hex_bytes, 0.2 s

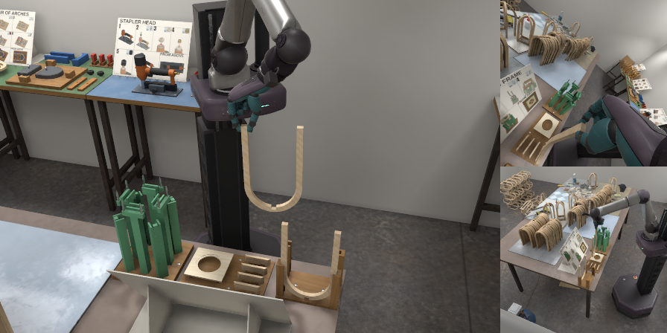R -27 583 1061, 0 100 1, -97 0 26, 2, tips 14 35 124, 17 59 125, 6 45 63, -10 42 56, -22 42 51. Base. Camera 1086, -1 55 83, 100 2 0

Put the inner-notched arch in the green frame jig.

871A9470A8077FF657FF1800800800800800800800800800800800800800800800800800800
